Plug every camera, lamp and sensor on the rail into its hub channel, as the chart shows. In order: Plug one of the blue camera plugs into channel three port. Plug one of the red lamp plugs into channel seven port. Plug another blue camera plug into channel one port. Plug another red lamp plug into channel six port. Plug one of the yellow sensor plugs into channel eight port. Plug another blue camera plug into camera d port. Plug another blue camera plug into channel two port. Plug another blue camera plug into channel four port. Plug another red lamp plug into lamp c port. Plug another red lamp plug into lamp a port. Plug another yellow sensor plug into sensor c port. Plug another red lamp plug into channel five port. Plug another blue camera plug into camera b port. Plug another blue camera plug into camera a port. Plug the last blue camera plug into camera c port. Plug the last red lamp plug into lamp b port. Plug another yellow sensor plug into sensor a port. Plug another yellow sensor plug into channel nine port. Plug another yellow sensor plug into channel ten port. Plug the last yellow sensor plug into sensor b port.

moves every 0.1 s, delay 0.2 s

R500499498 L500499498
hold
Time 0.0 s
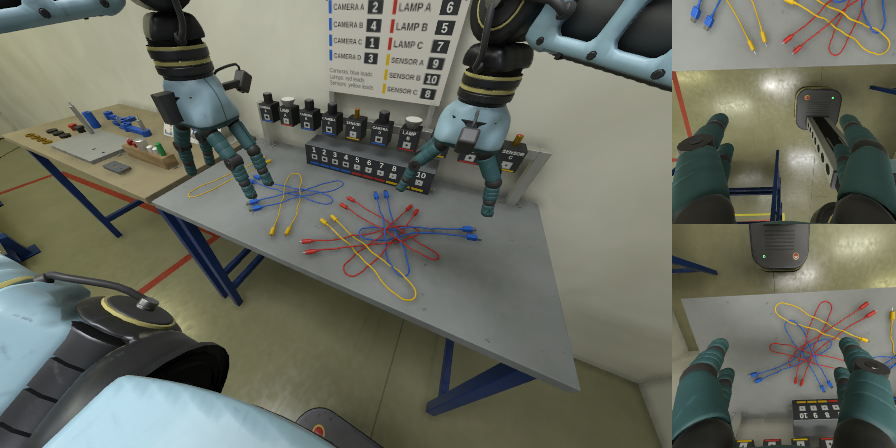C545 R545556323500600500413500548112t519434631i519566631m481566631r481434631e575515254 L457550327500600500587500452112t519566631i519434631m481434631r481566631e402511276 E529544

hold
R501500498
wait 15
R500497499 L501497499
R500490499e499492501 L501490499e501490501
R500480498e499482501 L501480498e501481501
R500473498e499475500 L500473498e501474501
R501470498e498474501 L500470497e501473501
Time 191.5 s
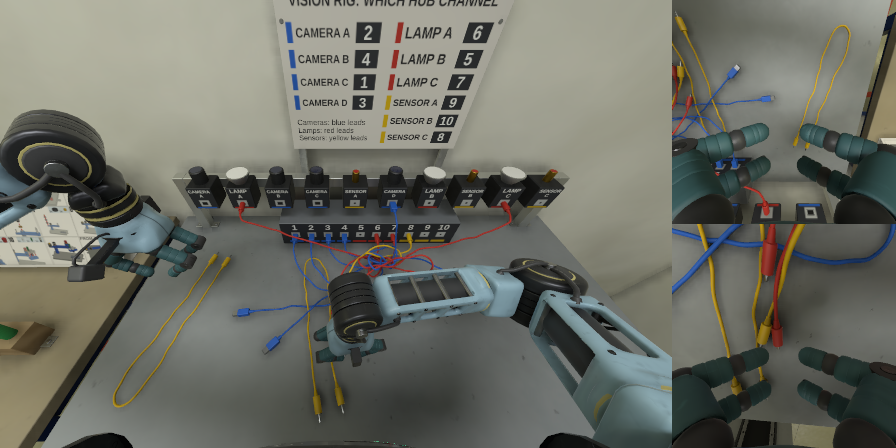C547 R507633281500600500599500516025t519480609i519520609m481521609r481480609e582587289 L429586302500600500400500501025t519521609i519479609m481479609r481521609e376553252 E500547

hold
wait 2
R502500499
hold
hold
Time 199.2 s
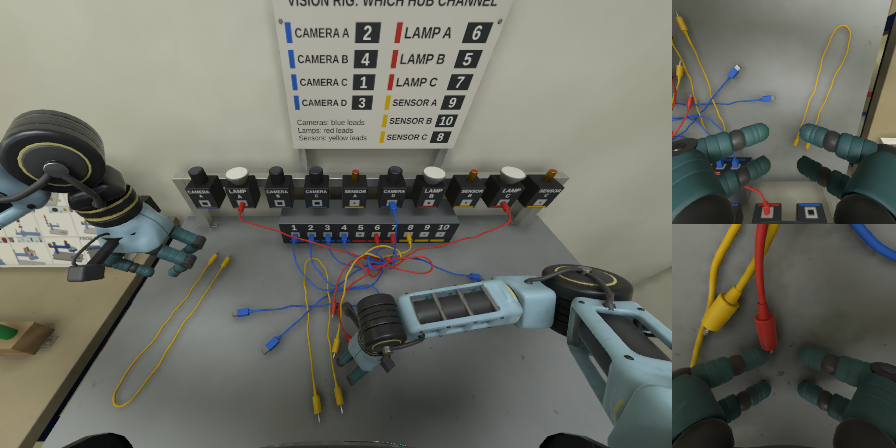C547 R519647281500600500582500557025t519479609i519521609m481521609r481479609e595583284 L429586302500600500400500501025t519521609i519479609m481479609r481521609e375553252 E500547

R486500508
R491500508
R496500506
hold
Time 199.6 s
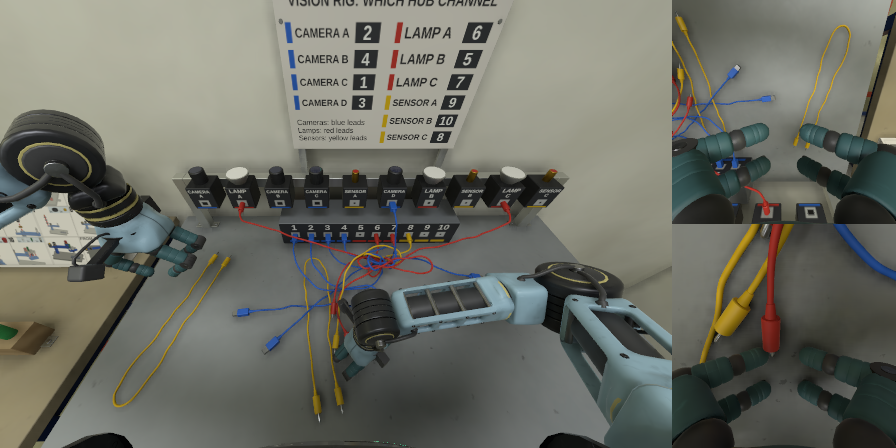C547 R515647283500600500582500557025t519479609i519521609m481521609r481479609e590584286 L429586302500600500400500501025t519521609i519479609m481479609r481521609e376553252 E500547

hold
hold
R501500499
R500499499t500505500i500495500m500495500r500505500
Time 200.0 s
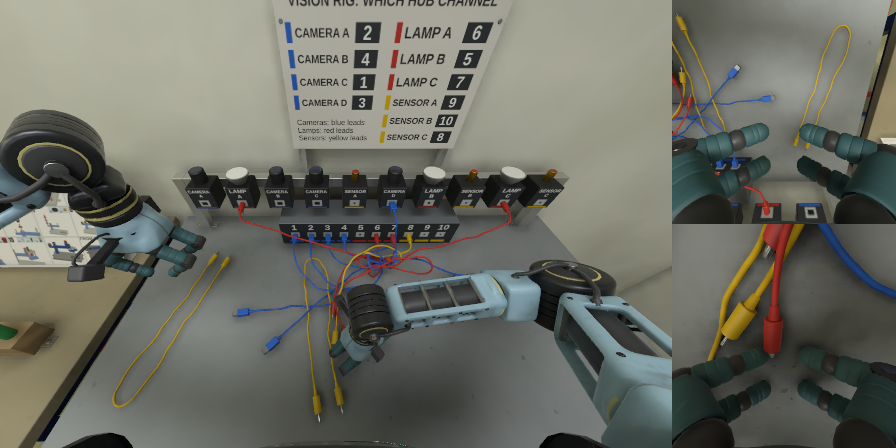C547 R514647284500600500582500557025t519479609i519521609m481521609r481479609e590584286 L429586302500600500400500501025t519521609i519479609m481479609r481521609e375553252 E500547

R499498498
R499497497t500505500i500495500m500495500r500505500
Rt500505500i500495500m500495500r500505500
Rt500505500i500495500m500495500r500505500
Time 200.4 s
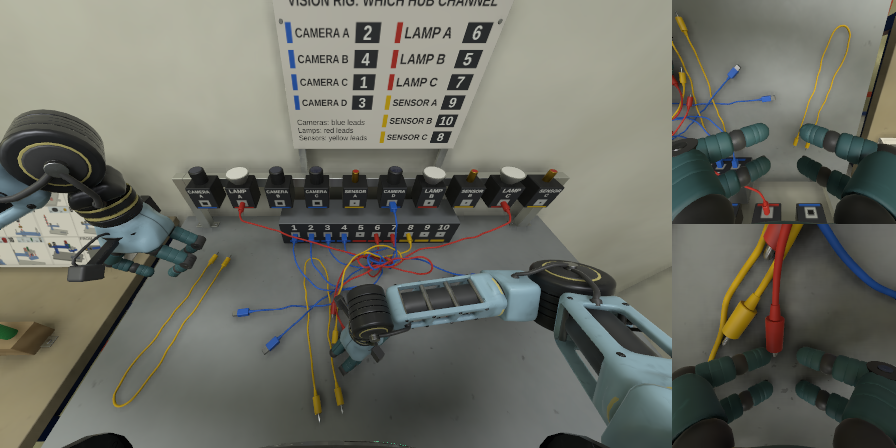C547 R514647284500600500582500557017t519483609i519517609m481517609r481483609e590584286 L429586302500600500400500501025t519521609i519479609m481479609r481521609e375553252 E500547

Rt500505500i500495500m500495500r500505500
Rt500505500i500495500m500495500r500505500
Rt500505500i500495500m500495500r500505500
Rt500505500i500495500m500495500r500505500
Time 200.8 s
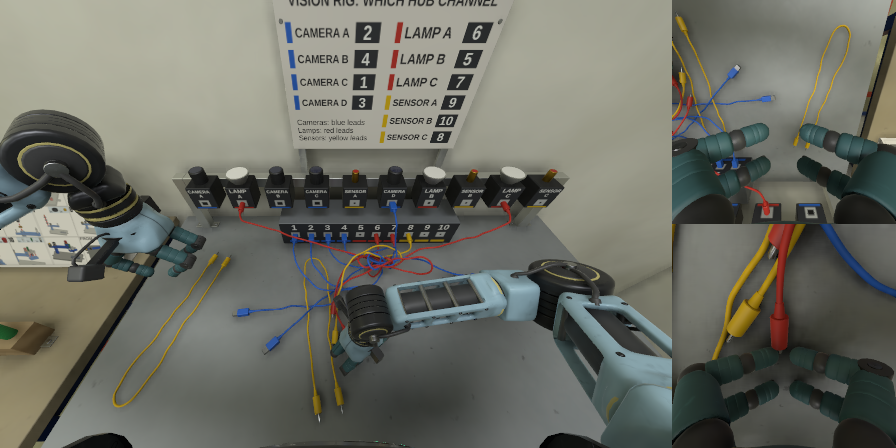C547 R514646284500600500582500557006t519489609i519512609m481512609r481489609e589584286 L429586302500600500400500501025t519521609i519479609m481479609r481521609e375553252 E500547

Rt500504500i500495500m500495500r500505500
Rt500502499i500498499m500498499r500502499
Rt500503498i500496497m500496497r500504497
Rt500504497i500495496m500495496r500505496
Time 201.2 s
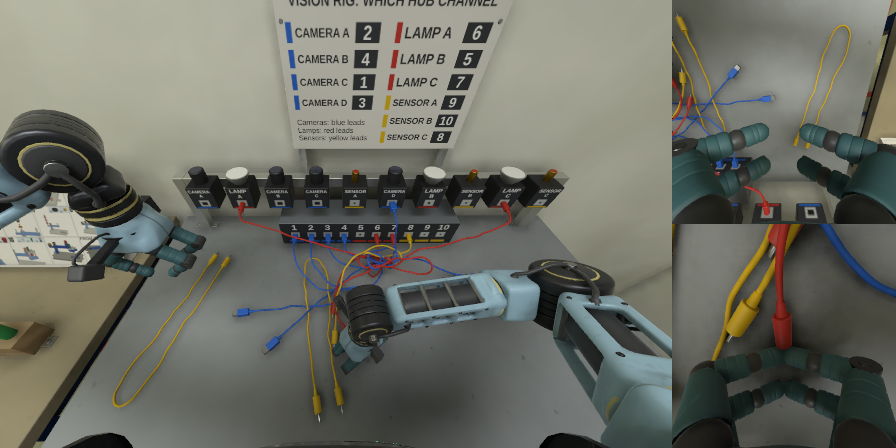C547 R514646284500600500582500557000t519494609i519507609m481507609r481493609e589584286 L429586302500600500400500501025t519521609i519479609m481479609r481521609e375553252 E500547

Ri500494496m500494496
Rr500506496
Rt500505497i500493495m500494496
Rt500505496r500507495
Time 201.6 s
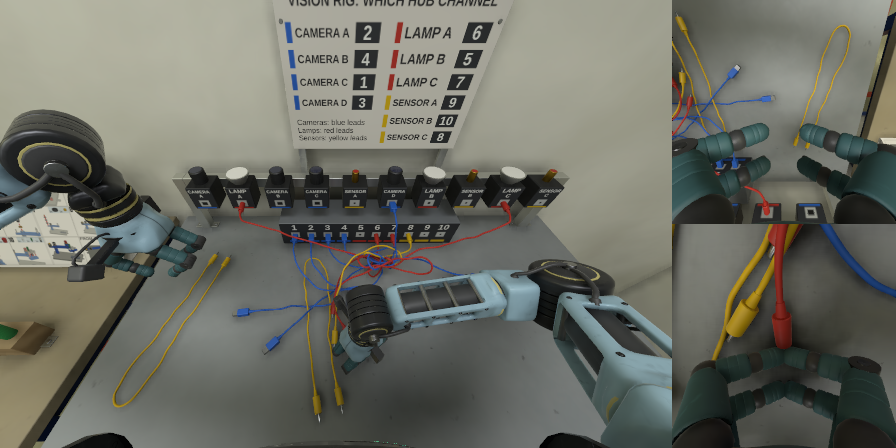C547 R514646284500600500582500557000t519494609i519507609m481506608r481494608e589584286 L429586302500600500400500501025t519521609i519479609m481479609r481521609e375553252 E500547

Ri500492494m500493495
R503499499500498500500t500506496i500491494r500508495
R509499499500494500500t500506495i500491493m500492494r500508494
R517499498500488500500
R525498497500483500500
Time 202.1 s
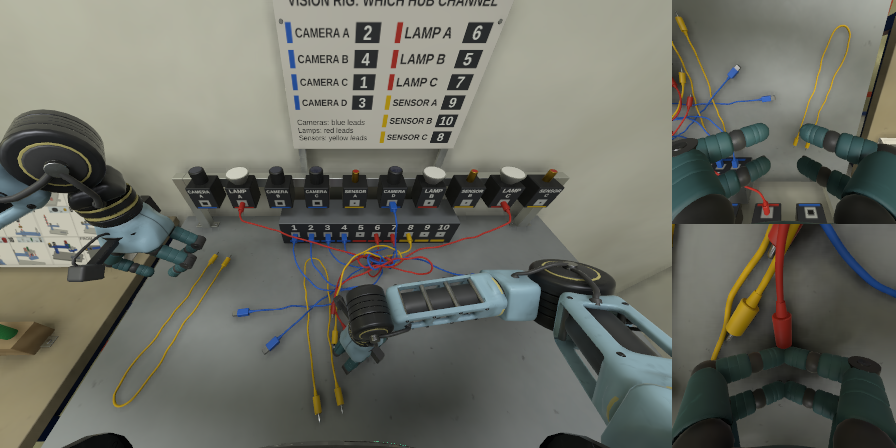C547 R515646284500600500580500559000t519495609i519507609m481506608r481495608e591584286 L429586302500600500400500501025t519521609i519479609m481479609r481521609e376553252 E500547

R531498497500480500500t500507495i500489492m500491493r500509493
R534498498500478500500t500507494i500488490m500490492r500510492
R536498501500477500500t500508494m500489492
R538498504500477500500t500508493i500487489m500489491r500511491
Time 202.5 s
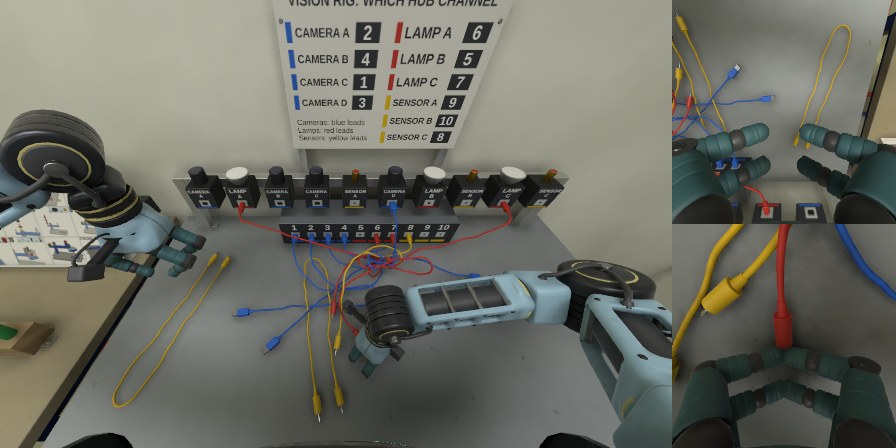C547 R524646283500600500565500576000t519495609i519507609m481505608r481495608e600579282 L429586302500600500400500501025t519521609i519479609m481479609r481521609e375553252 E500547

R540499507500478499500m500488490
R542499510500478499500t500509493i500486488r500512490
R542500513500479499500t500509492i500486487m500488489r500512489
R540500514499480500500i500485487m500487489r500513489
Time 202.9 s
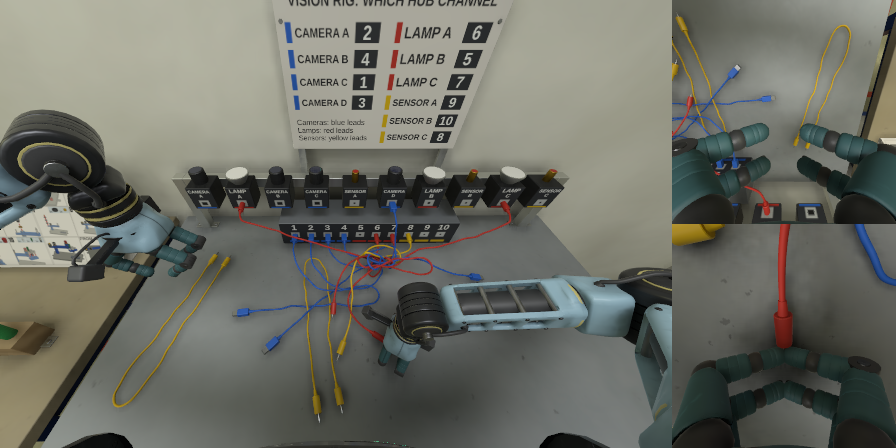C547 R538645286500600501541499591000t519495609i519507609m481505608r481495608e611572273 L429586302500600500400500501025t519521609i519479609m481479609r481521609e375553252 E500547

R533500512499483500500t500510492i500485486m500487488r500513488
R524499509500488500500
R515499505500493499500t500510491i500484484m500486487r500514487
hold
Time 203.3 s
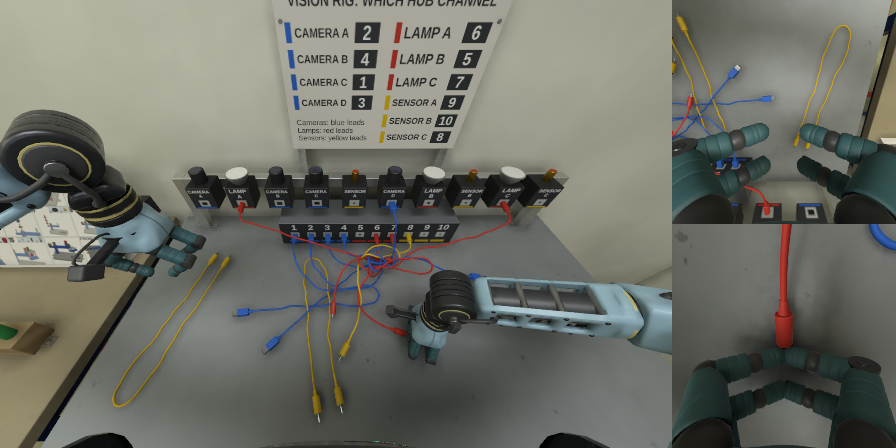C547 R550645290499600500520500598000t519495609i519507609m481505608r481495608e619567264 L429586302500600500400500501025t519521609i519479609m481479609r481521609e375553252 E500547

Rt500509492i500485486m500487489r500513489
Rt500507495i500489490m500491493r500509493
Rt500506496i500490492m500492494r500508494
hold
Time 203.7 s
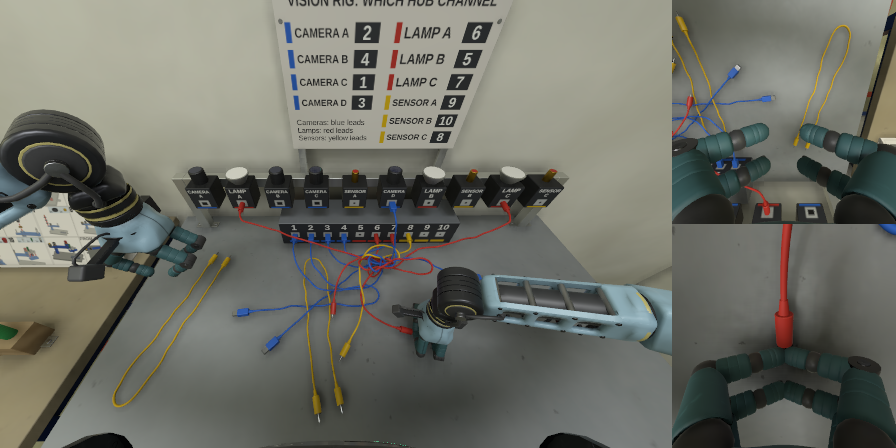C547 R552645291500600500518500598000t519495609i519507609m481505608r481495608e619567263 L429586302500600500400500501025t519521609i519479609m481479609r481521609e375553252 E500547

hold
hold
R499500499
hold
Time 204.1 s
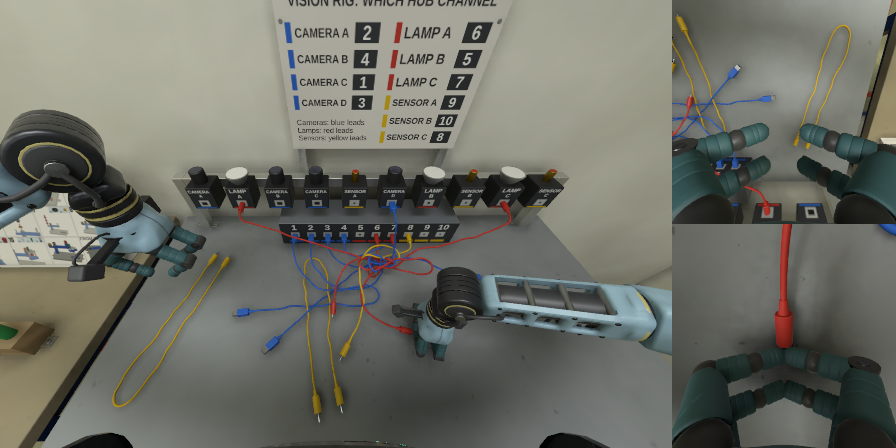C547 R552645291500600500518500598000t519495609i519507609m481505608r481495608e619567264 L429586302500600500400500501025t519521609i519479609m481479609r481521609e375553252 E500547

hold
hold
R507499502
R514499505501502500500
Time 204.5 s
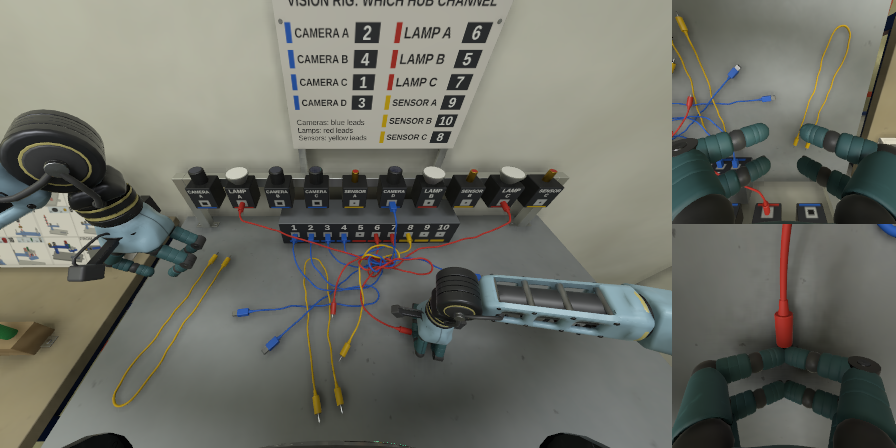C547 R552645291500600500518500598000t519495609i519507609m481505608r481495608e619567264 L429586302500600500400500501025t519521609i519479609m481479609r481521609e375553252 E500547

R523499509501504500500
R530498513500506500500
R535498515500507500500
R536498516500507500500
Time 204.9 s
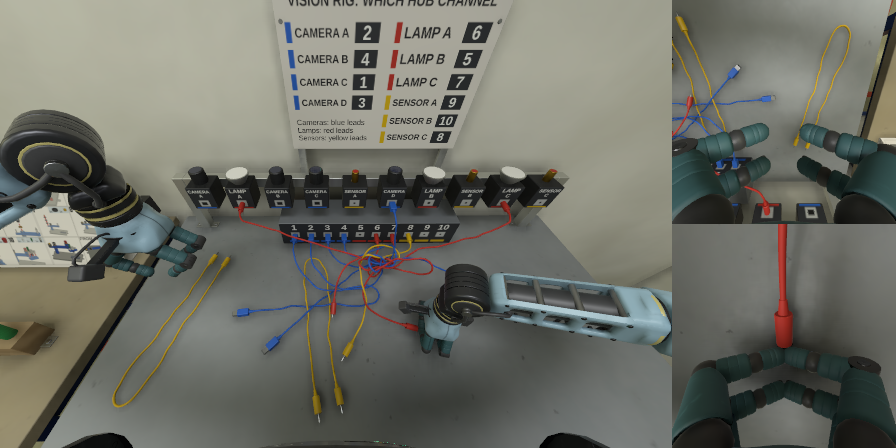C547 R559645294500600500522500598000t519495609i519507609m481505608r481495608e622565259 L429586302500600500400500501025t519521609i519479609m481479609r481521609e375553252 E500547

R534498515500507500500
R530498514500507500500
R523498510501506500500
R515499507501505499500
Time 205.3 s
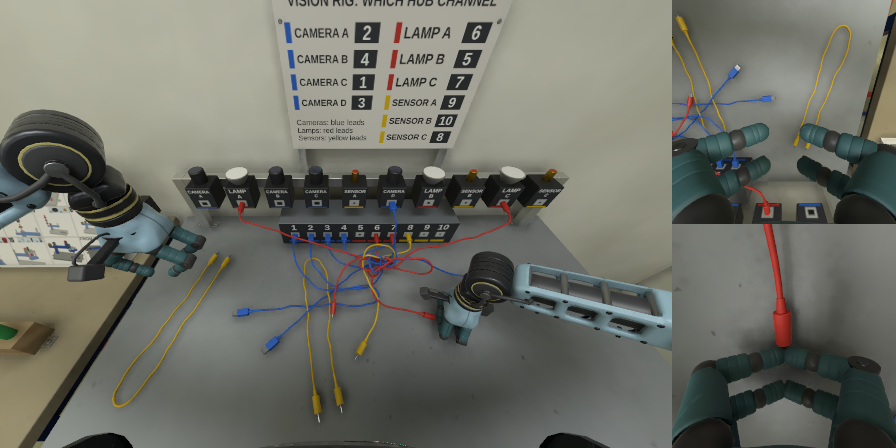C547 R571644300500600500530500595000t519495609i519506609m481505608r481495608e624562252 L429586302500600500400500501025t519521609i519479609m481479609r481521609e375553252 E500547

R508499503
hold
R501500499500500500500
R500500499
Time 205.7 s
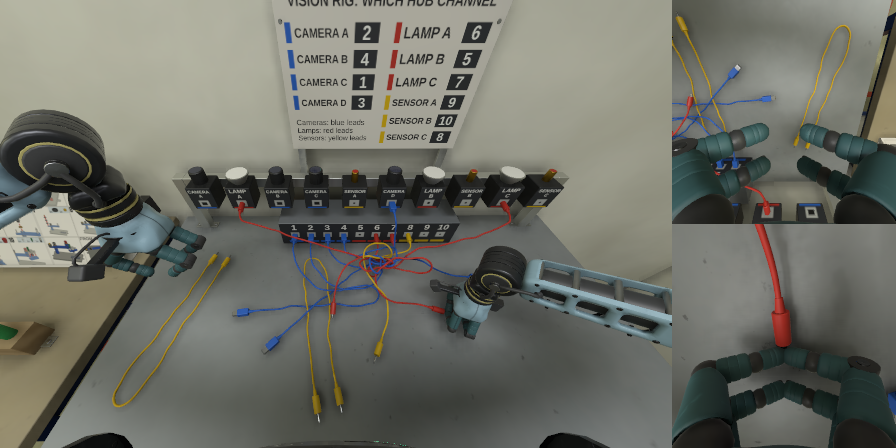C547 R575644302500600500534500594000t519495609i519506609m481505608r481495608e625562251 L429586302500600500400500501025t519521609i519479609m481479609r481521609e375553252 E500547

hold
hold
hold
hold
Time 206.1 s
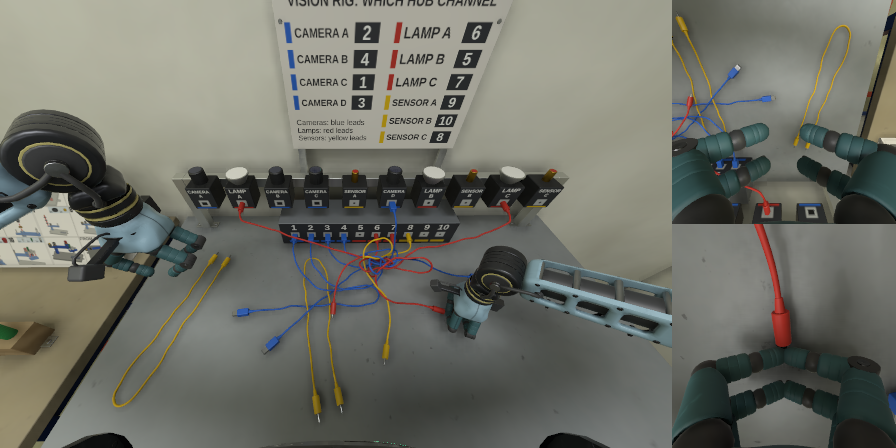C547 R575644301500600500534500594000t519495609i519506609m481505608r481495608e625562251 L429586302500600500400500501025t519521609i519479609m481479609r481521609e375553252 E500547

hold
hold
R493493498500504500500
R484485497500510500500
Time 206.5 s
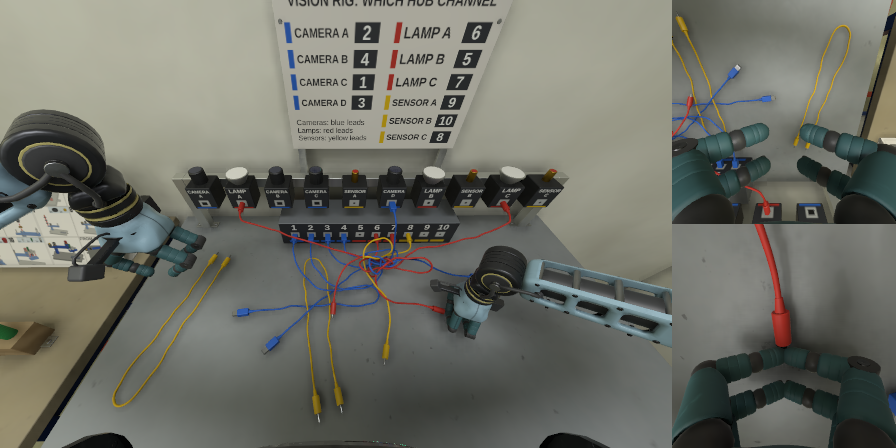C547 R575644301500600500534500594000t519495609i519506609m481505608r481495608e625562251 L429586302500600500400500501025t519521609i519479609m481479609r481521609e375553252 E500547

R472475495500517500500
R463470493500523500500
R455473491500528500500t500506496i500491494m500491493r500509493e490498528
R452479490500531500500t500507494i500490492m500489491r500511491
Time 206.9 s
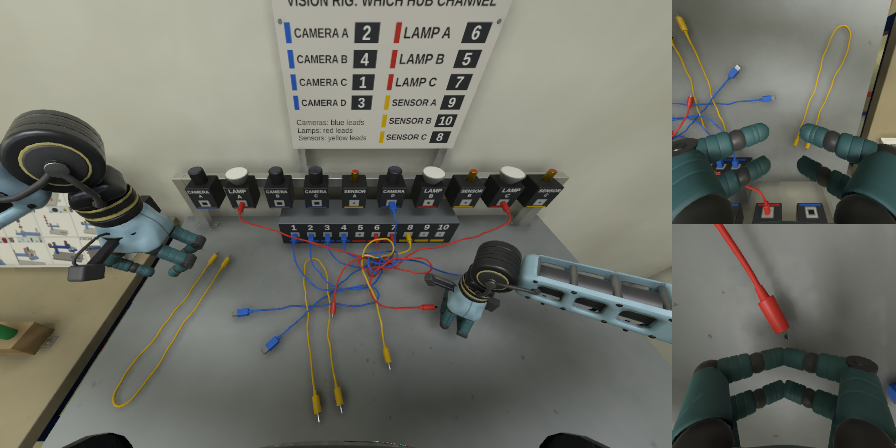C547 R566637300500600500550500586000t519496608i519504608m481505608r481495608e624562254 L429586302500600500400500501025t519521609i519479609m481479609r481521609e375553252 E500547

R451486490500532500500t500508493i500488490m500487489r500513489
R451491489500532501500t500510491i500486487m500486487r500514487
R451494488500532501500t500511490i500484485m500484485r500516485
R451496487500533501500t500512489i500483483m500483484r500517484
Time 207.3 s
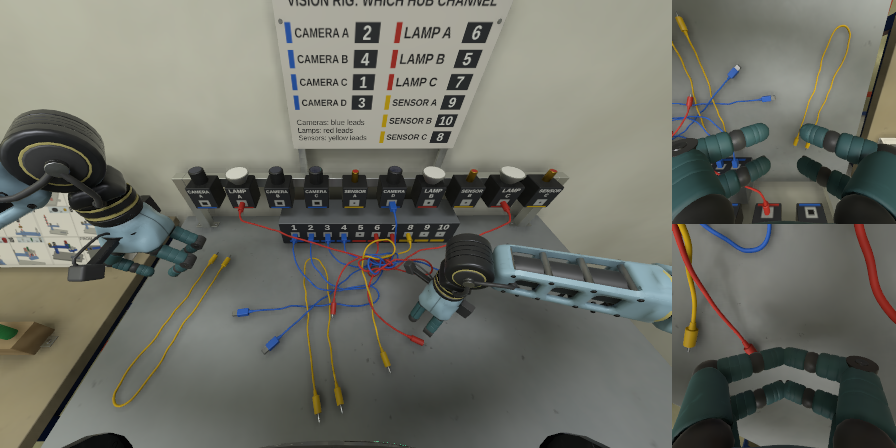C547 R549631297501600500579499561000t519495609i519505609m481505608r481495608e618562267 L429586302500600500400500501025t519521609i519479609m481479609r481521609e375553252 E500547

R450499484500533501500t500510490i500485485m500485486r500515486
R449502480500532501500t500507493i500489489m500489490r500511490
R450507476501531500500t500503496i500494494m500494494r500506494
R452510472501530500500t500500499i500499498m500499498r500501498
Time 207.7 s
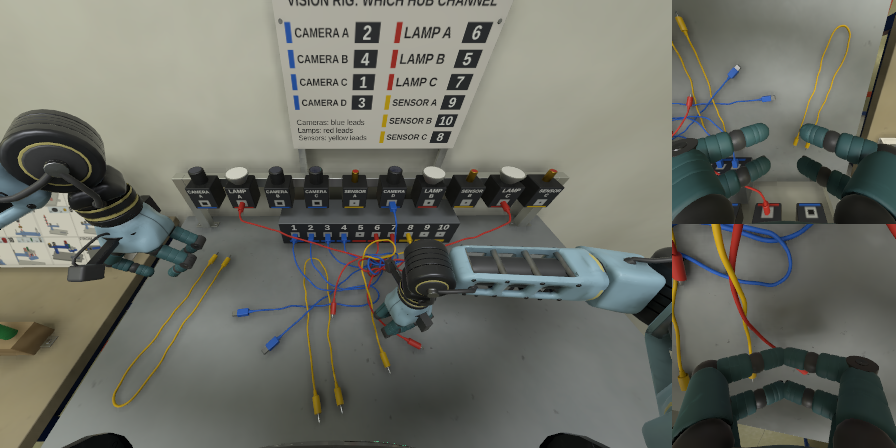C547 R531630292500600500597500525000t519495608i519505608m481505608r481495608e606567281 L429586302500600500400500501025t519521609i519479609m481479609r481521609e375553252 E500547

R456516468501527501500t500499499i500501499m500501499r500499499
R462521465500523501500t500499500i500501500m500501500r500499500
R474527465500516501500m500501499r500499499
R486530469500510501500m500500499r500500499
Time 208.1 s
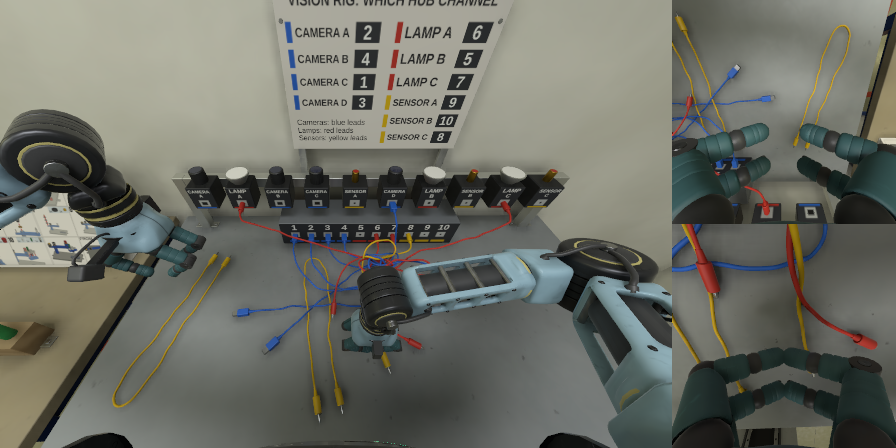C547 R515636281501600500600499491000t519493608i519507608m481507608r481493608e590577289 L429586302500600500400500501025t519521609i519479609m481479609r481521609e376553252 E500547

R495527477
R500521486t500505496i500493494m500493494r500507494
R501512494t500509492i500487488m500487488r500513488
Rt500510491i500486486m500486487r500514487
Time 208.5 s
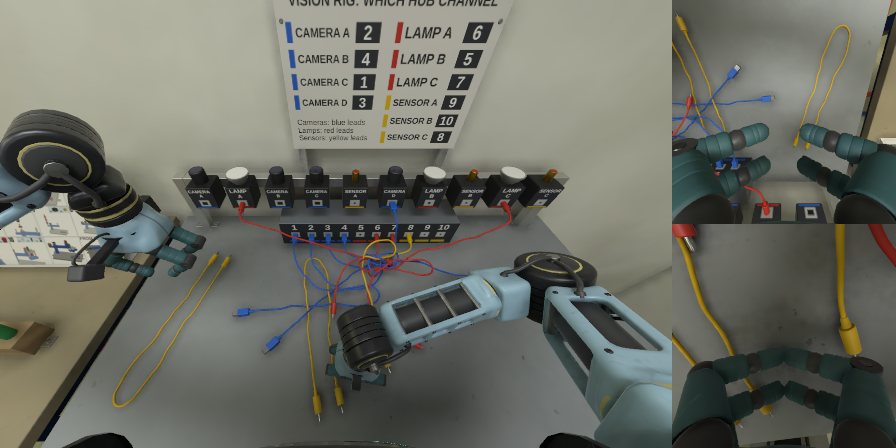C547 R511645273501600500598499483000t519494608i519506608m481507607r481493607e585584289 L429586302500600500400500501025t519521609i519479609m481479609r481521609e376553252 E500547

Rt500505495i500491492m500491493r500509493
Rt500502498i500496497m500496497r500504497
Rt500498501i500501501m500501501r500499501
Rt500497502i500504502m500503502r500497502
Rm500503501r500497501
hold
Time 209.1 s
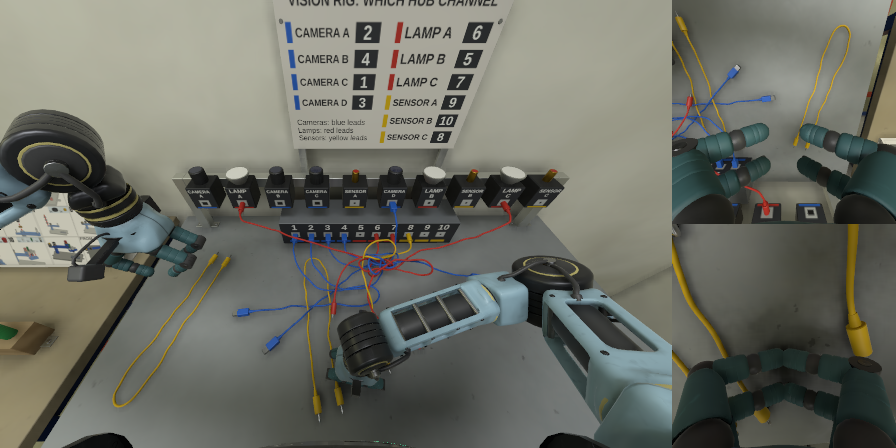C547 R511647273500600500598500483000t519493607i519506607m481506607r481494607e585584288 L429586302500600500400500501025t519521609i519479609m481479609r481521609e376553252 E500547

Rt500505496i500493495m500494495r500507495
Rt500500501i500500502m500500502r500500502
Rt500500501
Rt500499502i500501503m500501503r500499503
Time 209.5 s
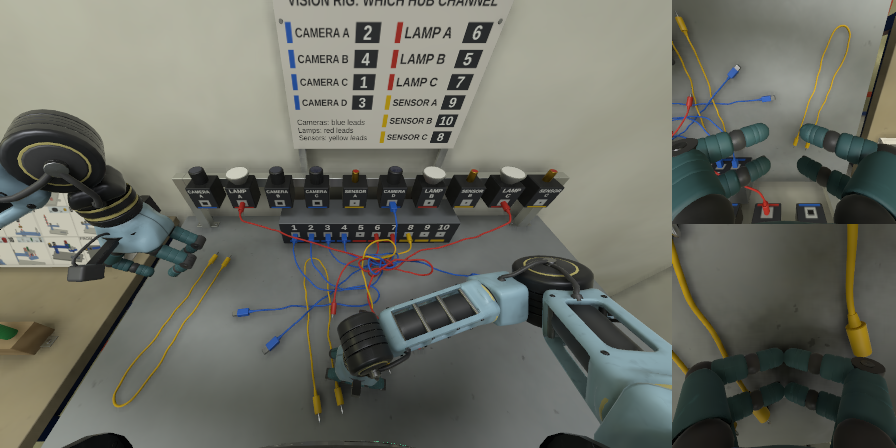C547 R511647273500600500598500483000t519493607i519506606m481507606r481494606e585584288 L429586302500600500400500501025t519521609i519479609m481479609r481521609e376553252 E500547

Rt500500498i500499497m500499497r500501497
Rt500505494i500491490m500491490r500509490
R502493501t500504495i500492492m500493492r500508492e501493503
R502482505t500496500i500503499m500502499r500498499
R506472511500493500500t500486503i500514503m500514503r500486503
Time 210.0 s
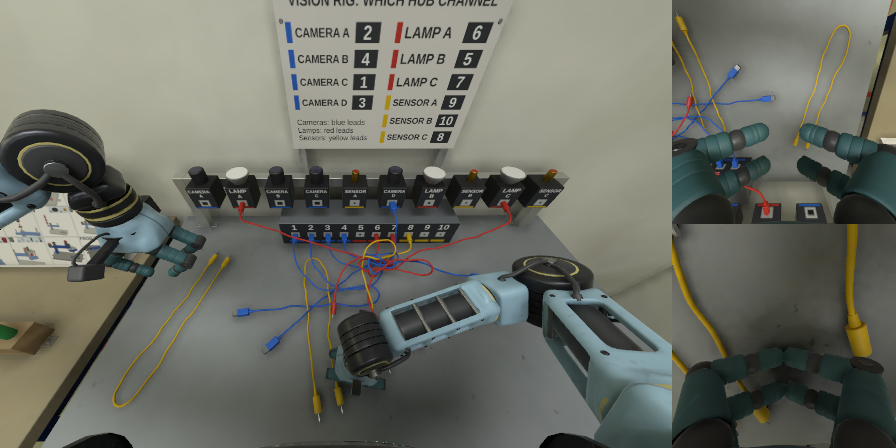C547 R511647273500600500598500483000t519494606i519505605m481506605r481494605e585584289 L429586302500600500400500501025t519521609i519479609m481479609r481521609e376553252 E500547

R514466516500481500500t500485503i500518504m500517504r500482504
R522471518500469500500i500514503r500486503
R528482517500461500500t500495501i500507502m500507502
R531492515500457500500t500499501m500502501r500498501
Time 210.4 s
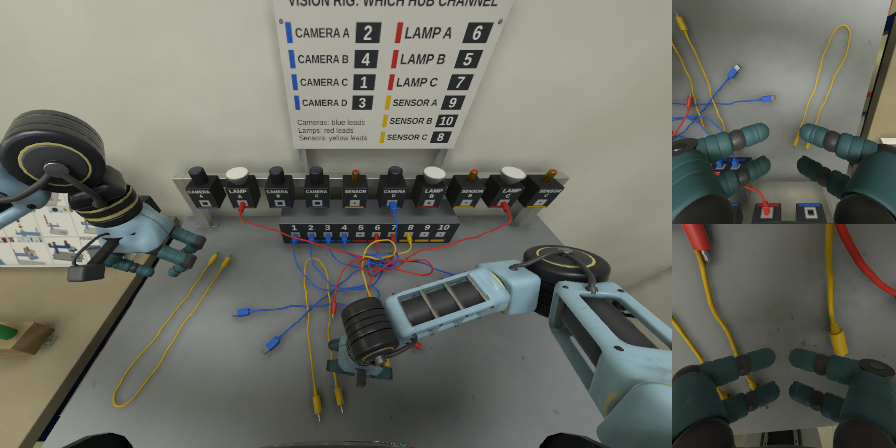C547 R514637277500600500600500496021t519481608i519518608m481518608r481482608e591575290 L429586302500600500400500501025t519521609i519479609m481479609r481521609e376553252 E500547

R532497515500456499500
R532499515500456499500m500499500
R532499515500456499500i500499500r500501500
R531499514500457499500t500501500
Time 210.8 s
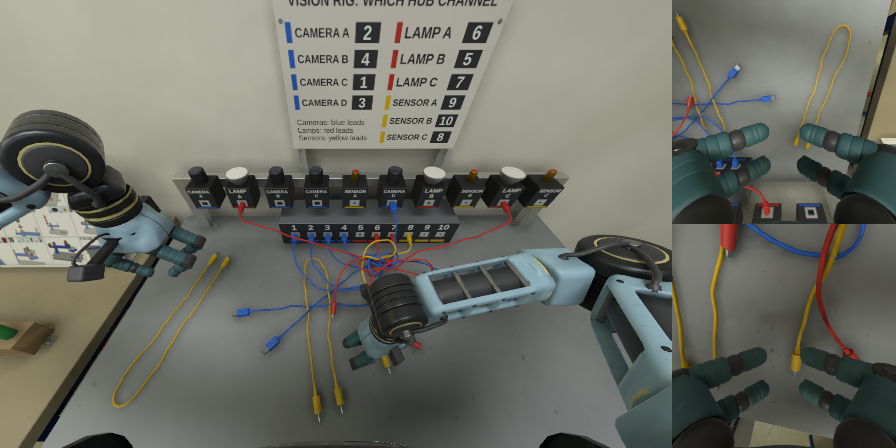C547 R524634283500600501588500547028t519478609i519522609m481522609r481478609e602568285 L429586302500600500400500501025t519521609i519479609m481479609r481521609e375553252 E500547

R529499513500460500500m500499500r500501500
R524499510500467500500r500501500
R517499507500476500500
R510499504500486499500
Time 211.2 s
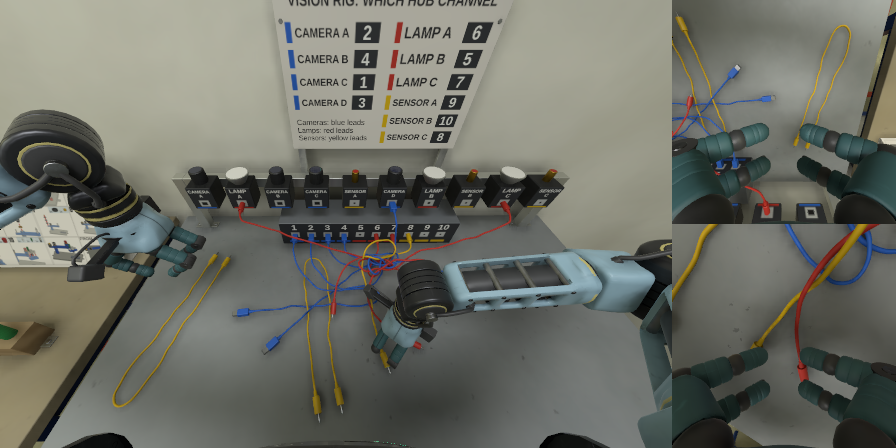C547 R535634288500600500554500584026t519479609i519521609m481521609r481479609e610563277 L429586302500600500400500501025t519521609i519479609m481479609r481521609e375553252 E500547

R505500502500493499500
hold
R501500500500499500500
hold
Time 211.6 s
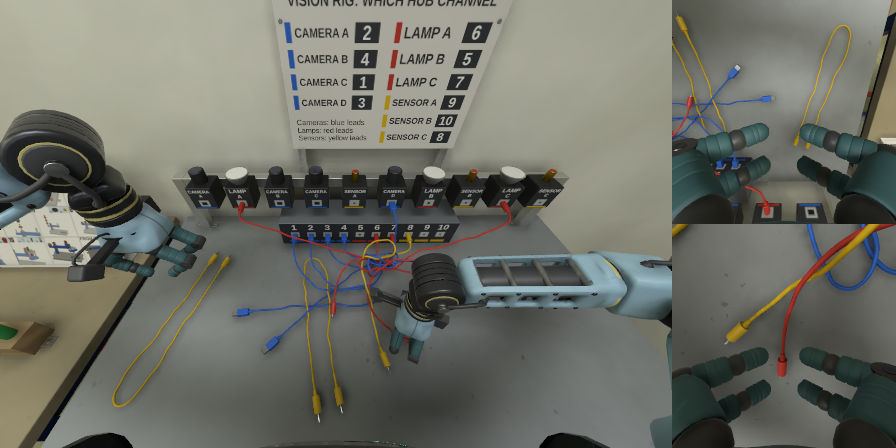C547 R539633290500600500538500593026t519479609i519521609m481521609r481479609e612563276 L429586302500600500400500501025t519521609i519479609m481479609r481521609e375553252 E500547

hold
hold
R502505497500504500500
R503511496500507500500
R504514496500508500500
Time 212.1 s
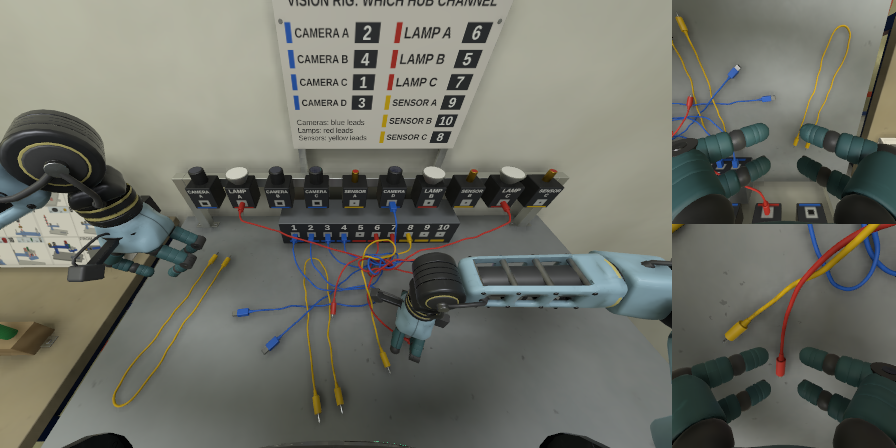C547 R539634290500600500538500593026t519479609i519521609m481521609r481479609e612563275 L429586302500600500400500501025t519521609i519479609m481479609r481521609e375553252 E500547

R504513496500507500500
R503514497500505500500
R501516498
R500518499
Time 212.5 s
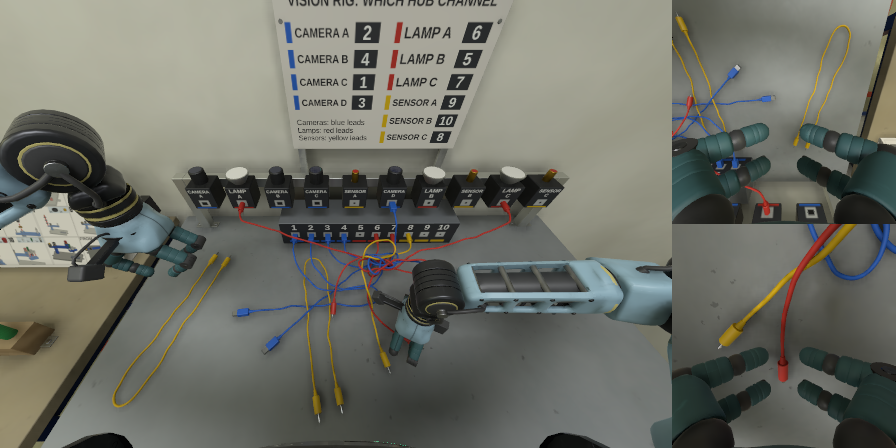C547 R540638289500600500546500589026t519479609i519521609m481521609r481479609e613565274 L429586302500600500400500501025t519521609i519479609m481479609r481521609e375553252 E500547

R500519499
R501517499
R501513499
R501508499
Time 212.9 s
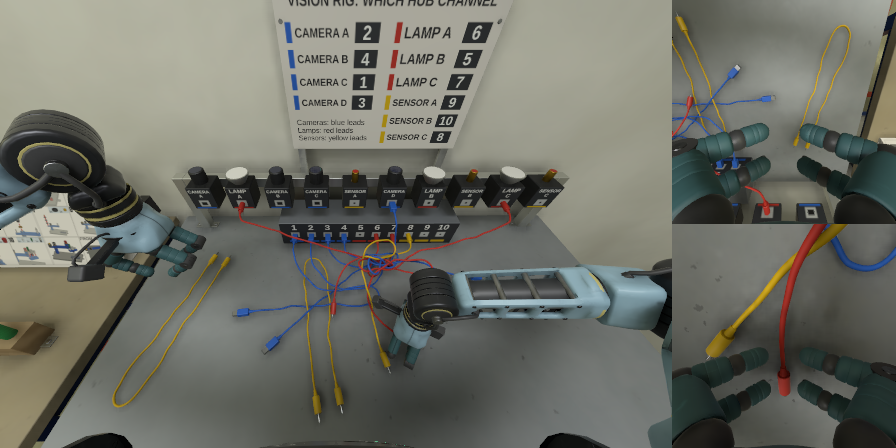C547 R540645289500600500547500588026t519479609i519521609m481521609r481479609e611568275 L429586302500600500400500501025t519521609i519479609m481479609r481521609e375553252 E500547

hold
hold
hold
Rt500505500i500495500m500495500r500505500
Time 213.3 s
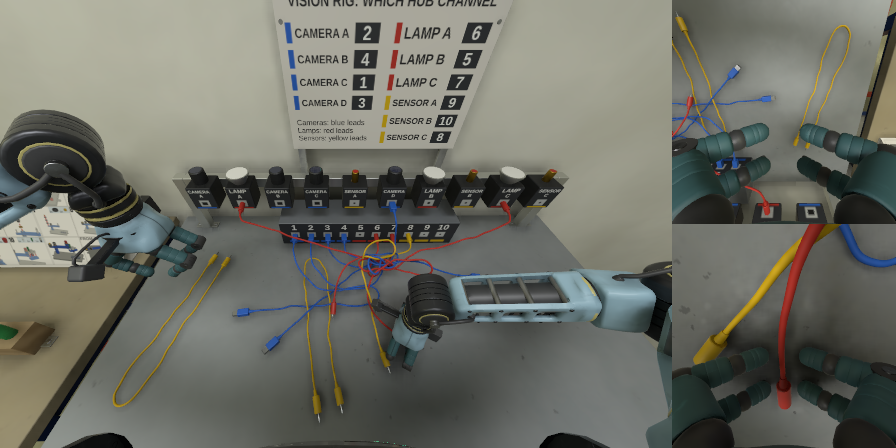C547 R540647289500600500547500588025t519480609i519521609m481521609r481480609e611569275 L429586302500600500400500501025t519521609i519479609m481479609r481521609e375553252 E500547

hold
hold
Rt500504501i500496501m500496501r500504501
Rt500504501i500496501m500496501r500504501
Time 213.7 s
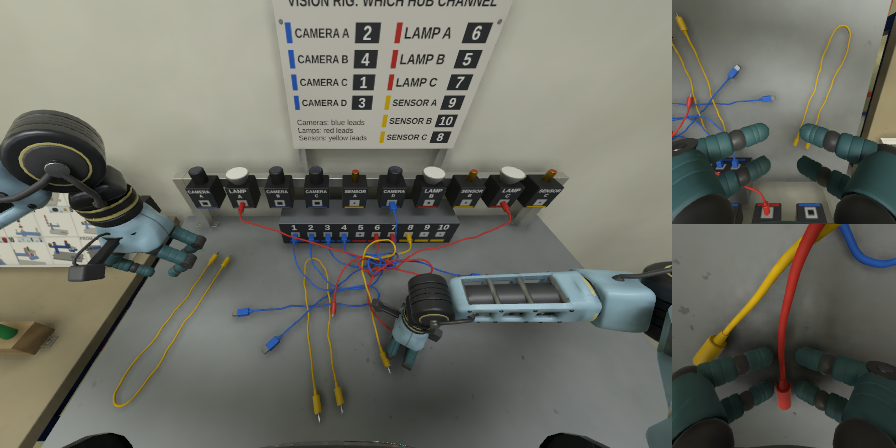C547 R540647289500600500547500588016t519484608i519516608m481516608r481484608e611569275 L429586302500600500400500501025t519521609i519479609m481479609r481521609e375553252 E500547

Rt500504501i500496501m500496501r500504501
Rt500504500i500496500m500500501r500500501
Rt500505500i500495500m500501500r500499500
Rt500505500i500495500
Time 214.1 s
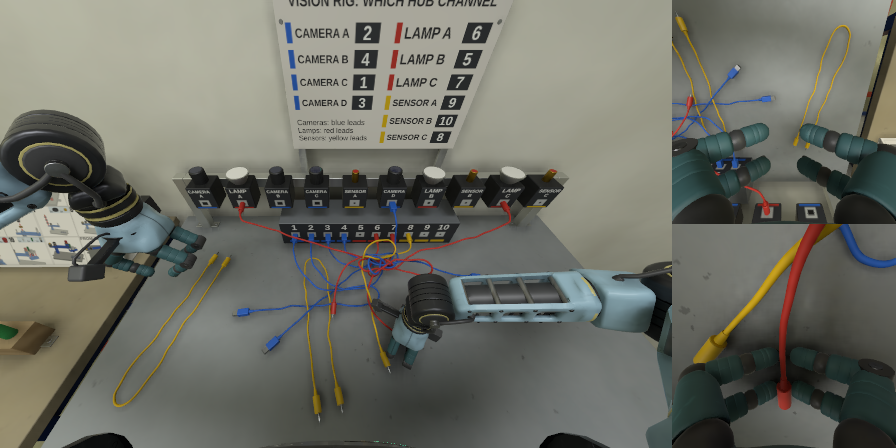C547 R540647289500600500547500588007t519489609i519512609m481513609r481487609e611569275 L429586302500600500400500501025t519521609i519479609m481479609r481521609e375553252 E500547

Rt500505500i500495500
Rt500504501i500496501
Rt500504501i500496501
Rt500505501i500495501
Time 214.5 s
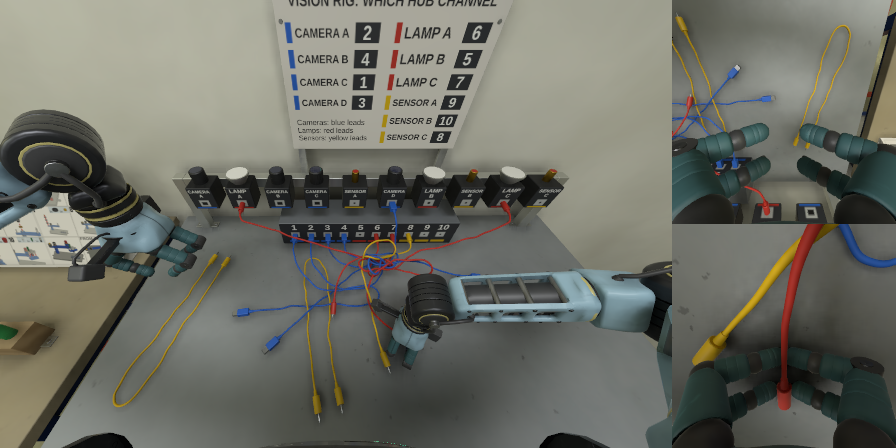C547 R540647289500600500547500588000t519495609i519507609m481514608r481486608e611569275 L429586302500600500400500501025t519521609i519479609m481479609r481521609e375553252 E500547

Rt500505500i500495500
Ri500494499
hold
hold
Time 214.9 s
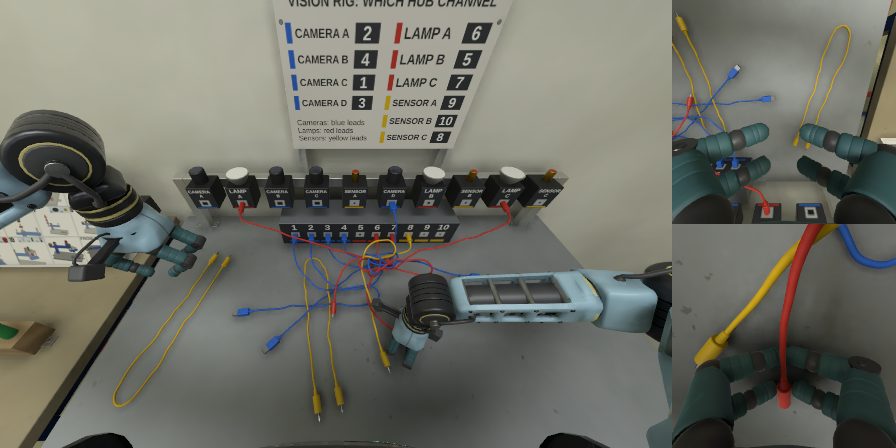C547 R540647289500600500547500588000t519496611i519507610m481515609r481486609e612569275 L429586302500600500400500501025t519521609i519479609m481479609r481521609e375553252 E500547

Rt500506495i500492494m500493496r500507496
Rt500508491i500485487m500486490r500514490
Rt500514486i500480480m500482484r500518484
Rt500513488i500481482m500483486r500517486
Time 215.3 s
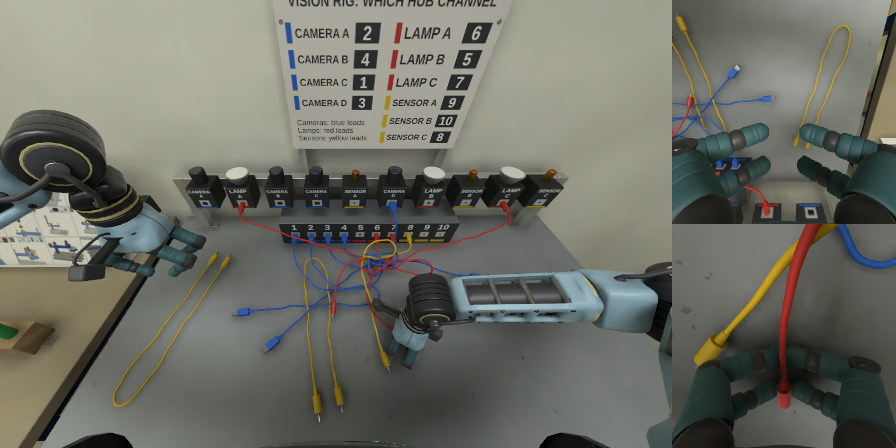C547 R540647289500600500547500588000t519497609i519507609m481512608r481488608e612569275 L429586302500600500400500501025t519521609i519479609m481479609r481521609e375553252 E500547

R500498498
R500494498m500484487
R500486499
R501481499e501489501
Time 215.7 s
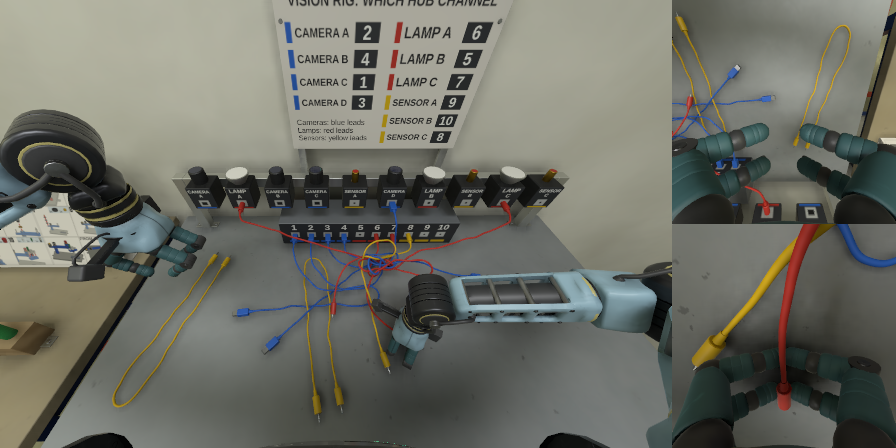C547 R540647289500600500547500588000t519497609i519506609m481512607r481488607e611569275 L429586302500600500400500501025t519521609i519479609m481479609r481521609e375553252 E500547

R501480499
R500483499
R500489499
hold
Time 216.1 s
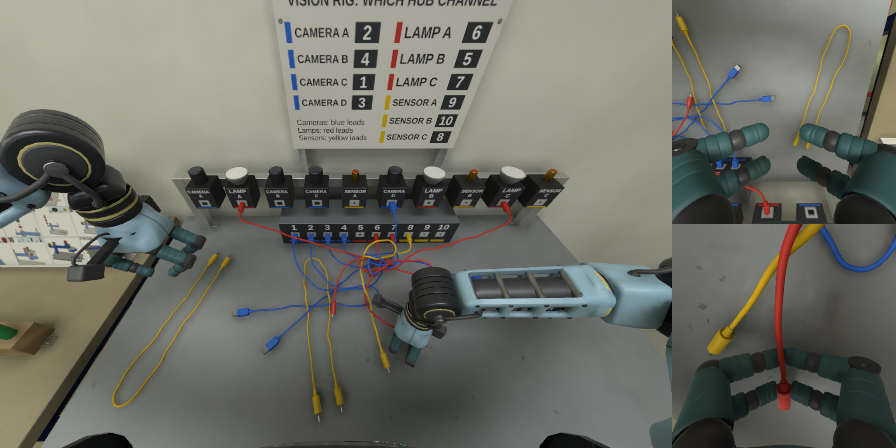C547 R540640289500600500547500588000t519497609i519506609m481512607r481488607e612565275 L429586302500600500400500501025t519521609i519479609m481479609r481521609e375553252 E500547

hold
hold
R500499500500501500500
R498492504500507500500
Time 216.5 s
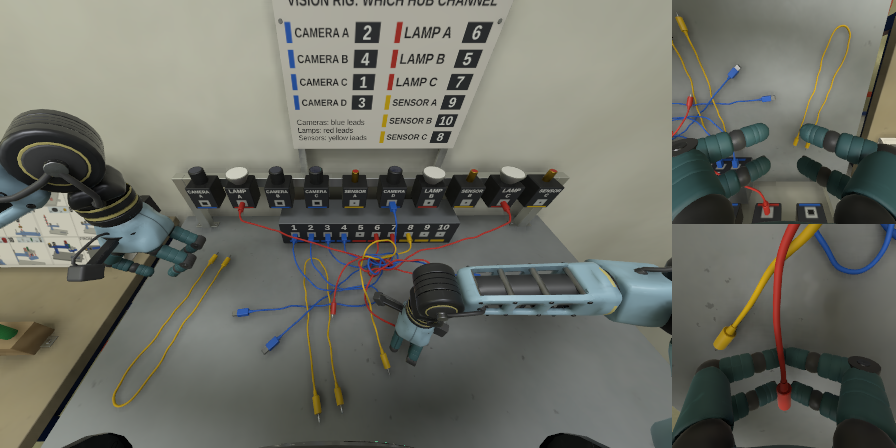C547 R540639289500600500547500588000t519497609i519506609m481512607r481488607e613564274 L429586302500600500400500501025t519521609i519479609m481479609r481521609e375553252 E500547

R494485508500515500500
R487479512501525500500
R479477513501533500500
R471482509501538500500
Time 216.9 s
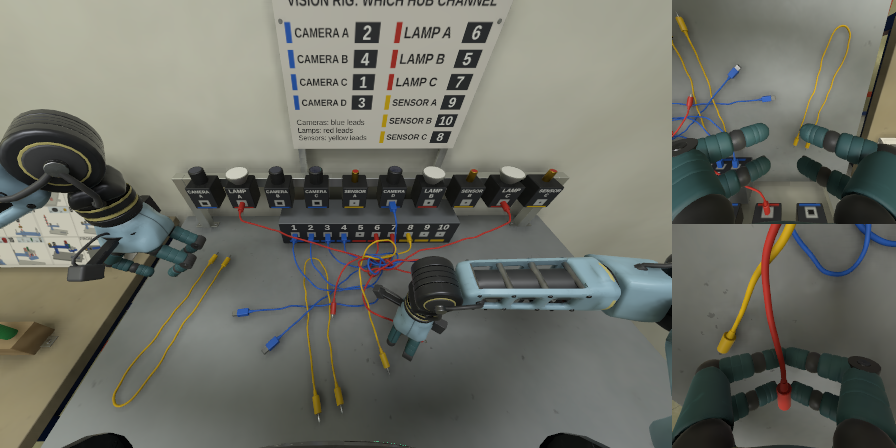C547 R538635291500600500561500579000t519497609i519506609m481512607r481488607e611564277 L429586302500600500400500501025t519521609i519479609m481479609r481521609e375553252 E500547

R464490503500540500500
R461498497500541500500
R460503493500541501500
R464512487501541501500e466515519
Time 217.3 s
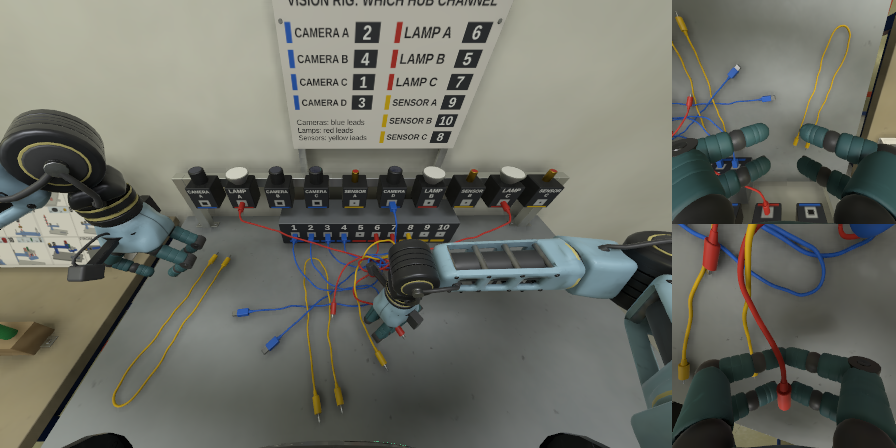C547 R526630294501600500591500542000t519497609i519506609m481512607r481488607e601565285 L429586302500600500400500501025t519521609i519479609m481479609r481521609e375553252 E500547

R468520483501539501500
R476531481501533500500
R484536483501525501500
R492533489501515501500
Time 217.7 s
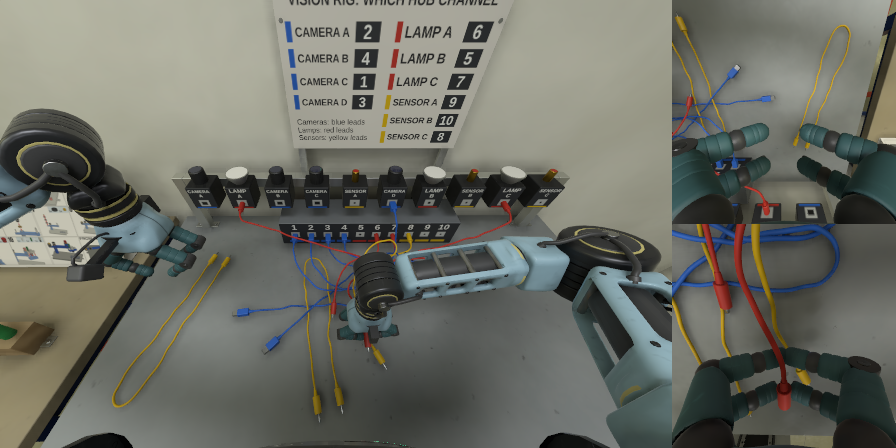C547 R514637289501600500600499496000t519497609i519506609m481512607r481488607e590572291 L429586302500600500400500501025t519521609i519479609m481479609r481521609e376553252 E500547

R497524494
R500513498
hold
R501501499
